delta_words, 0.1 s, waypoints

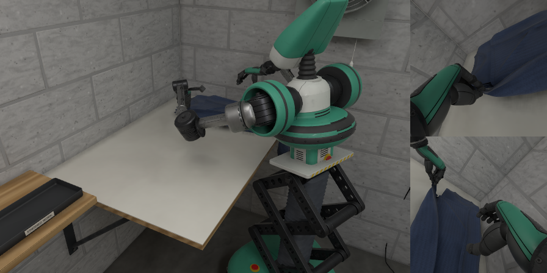R 215 558 1616, -27 94 21, -75 -34 57, 65, tips 15 7 125, 21 87 126, 4 87 126, -12 87 121, -28 89 109. L -86 665 1584, 1 98 21, -6 21 -98, 0, tips 13 -49 123, 22 -55 127, 3 -46 123, -13 -47 122, -28 -49 110. Base. Camera 1563, 1 47 88, 100 -1 0

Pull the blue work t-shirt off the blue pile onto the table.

R away 1 open 1t500500500r500500500l500500500 L left 2 up 4 near 2t508465477i497528486m502507496r500500500l500500500 B500500500
